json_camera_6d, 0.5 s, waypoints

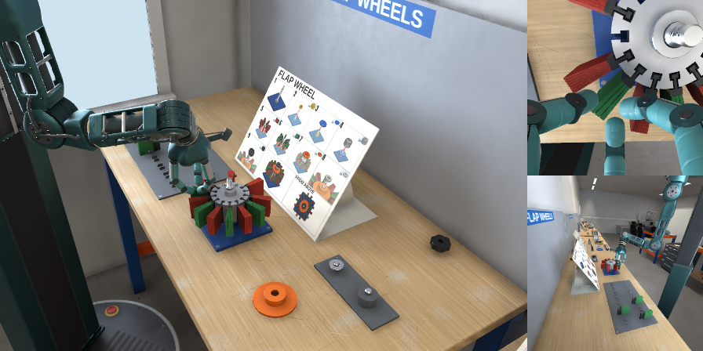R -159 27 1136, 5 78 62, -7 62 -78, 19, tips 0 -26 153, 12 7 149, -11 7 151. Base. Camera 765, 0 -83 -56
{"arm": {"position": [-0.159, 0.027, 1.136], "rotation": [0.996, 0.011, -0.087, -0.075, 0.621, -0.780], "gripper": 0.019, "thumb": [0.000, -0.026, 0.153], "index": [0.012, 0.007, 0.149], "middle": [-0.011, 0.007, 0.151]}, "base": [0.000, 0.000, 0.000]}

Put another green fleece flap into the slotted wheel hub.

{"arm": {"position": [-0.189, -0.034, 1.191], "rotation": [0.996, -0.068, 0.058, 0.088, 0.608, -0.789], "gripper": 0.040, "thumb": [0.000, -0.029, 0.152], "index": [0.025, 0.015, 0.152], "middle": [-0.024, 0.014, 0.152]}, "base": [0.000, 0.000, 0.000]}
